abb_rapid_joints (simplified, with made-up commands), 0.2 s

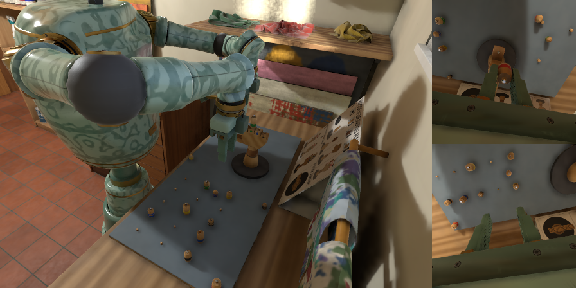R joints 106 37 -107 109 -110 93 -121, 425 -152 226, 0 0 -100, 30 95 1, 41. L joints 79 26 -72 101 127 -131 102, 439 94 229, 0 0 -100, 30 95 0, 21. Torso joints 460. Base. Camera 483 -671 617, -14 81 -58, 98 19 4
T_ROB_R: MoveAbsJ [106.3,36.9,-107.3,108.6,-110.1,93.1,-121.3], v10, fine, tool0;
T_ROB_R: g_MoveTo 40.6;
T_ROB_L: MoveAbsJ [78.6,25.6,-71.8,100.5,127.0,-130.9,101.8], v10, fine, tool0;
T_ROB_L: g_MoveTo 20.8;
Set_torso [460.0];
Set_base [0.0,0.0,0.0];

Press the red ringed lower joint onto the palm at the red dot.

T_ROB_R: MoveAbsJ [105.3,44.5,-110.3,113.3,-112.7,91.0,-122.9], v300, fine, tool0;
T_ROB_L: MoveAbsJ [77.0,23.9,-72.2,100.0,124.6,-129.4,101.6], v100, fine, tool0;
T_ROB_L: g_MoveTo 0.0;
Set_base [0.1,-0.1,0.0];
